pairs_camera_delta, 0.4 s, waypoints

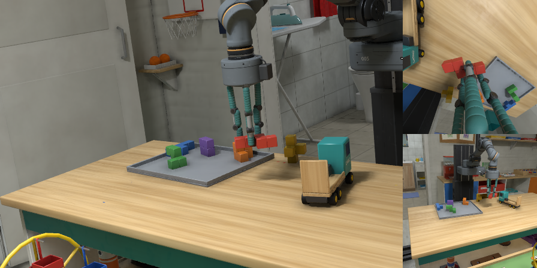R 120 8 1657, 12 96 23, -84 23 -50, 36. Base. Camera 533, -12 -96 -23

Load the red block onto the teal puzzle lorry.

position x=+28 y=-60 z=-46 rotation rx=+3.4 ry=+23.6 rz=+5.1 grip=-9
